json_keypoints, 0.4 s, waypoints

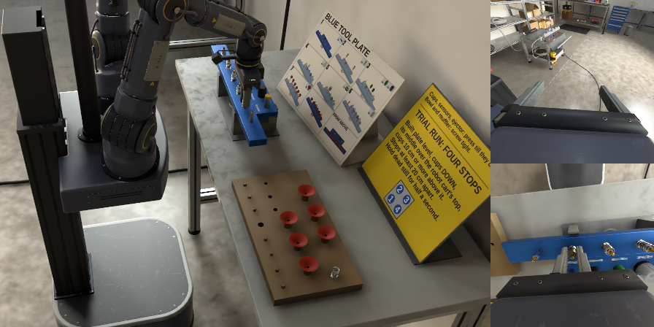R 403 -58 99, 0 0 -100, 1 100 0, 17. L -169 476 296, -86 -32 -41, -35 94 0, 110. Base. Camera -10 -1421 1102, 23 72 -66, 97 -25 6
{"right": {"points": [403.9, -57.7, 218.6, 403.2, -76.1, 98.6, 403.5, -39.5, 98.6]}, "left": {"points": [-66.4, 513.7, 345.5, -191.6, 536.6, 296.3, -146.5, 414.7, 296.4]}, "base": [0.0, 0.0, 0.000]}

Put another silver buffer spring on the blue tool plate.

{"right": {"points": [403.6, -57.4, 216.2, 403.6, -83.9, 96.3, 404.0, -32.3, 96.1]}, "left": {"points": [-66.4, 513.7, 345.4, -191.7, 536.6, 296.3, -146.5, 414.7, 296.5]}}
